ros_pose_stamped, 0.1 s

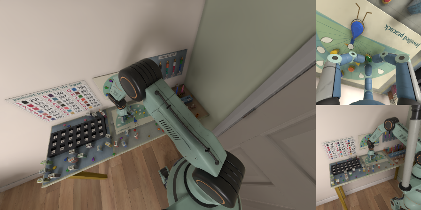R 502 228 820, 0 0 -100, 8 100 0, 20, tips 0 -18 133, 16 9 133, -15 9 132. Base. Camera 38 179 1532, 54 -25 -81, -42 -91 0
pose: {position: {x: 0.5024, y: 0.2284, z: 0.8199}, orientation: {x: -0.042, y: -0.999, z: 0.001, w: 0.000}}
gripper: {position: 0.0200}
thumb: {thumb_x: 0.0000, thumb_y: -0.0182, thumb_z: 0.1327}
index: {index_x: 0.0156, index_y: 0.0089, index_z: 0.1326}
middle: {middle_x: -0.0154, middle_y: 0.0088, middle_z: 0.1325}
base: {forward: 0.0000, left: 0.0000, turn_left: 0.000}

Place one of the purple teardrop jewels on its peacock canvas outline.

pose: {position: {x: 0.5024, y: 0.2284, z: 0.8229}, orientation: {x: -0.043, y: -0.999, z: 0.001, w: 0.000}}
gripper: {position: 0.0207}
thumb: {thumb_x: 0.0000, thumb_y: -0.0181, thumb_z: 0.1324}
index: {index_x: 0.0157, index_y: 0.0091, index_z: 0.1327}
middle: {middle_x: -0.0154, middle_y: 0.0088, middle_z: 0.1327}
base: {forward: -0.0002, left: 0.0001, turn_left: 0.000}
